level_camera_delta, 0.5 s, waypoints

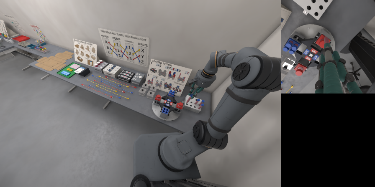R 383 559 416, 1 100 0, 83 0 -55, 19. Base. Camera 1632, 0 79 61, 100 0 0

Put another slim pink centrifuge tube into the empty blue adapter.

R344496475500500500494
